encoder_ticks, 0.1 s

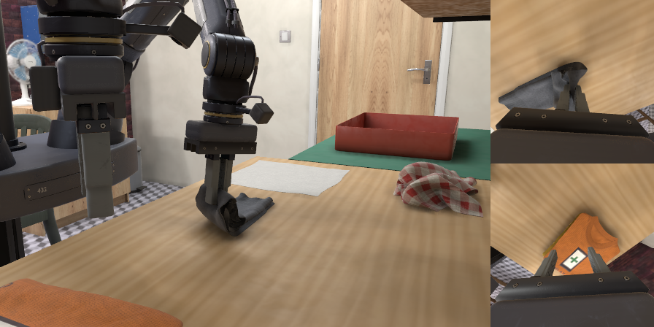R joints 12 34 8 82 -27 65 -43, 529 -300 163, 0 0 -100, 77 -64 0, 60. L joints -12 51 12 93 -29 48 16, 469 20 63, -5 -11 -99, -44 -89 12, 9. Torso joints 516. Base. Camera 831 -594 281, -44 87 -22, 89 45 0
2181,2434,2144,2979,1736,2791,1559,60,1912,2628,2182,3111,1718,2590,2231,9,516,0,0,2048

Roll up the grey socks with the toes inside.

2181,2434,2144,2980,1736,2790,1559,60,2059,2601,2264,3130,1825,2567,2139,5,516,0,0,2048
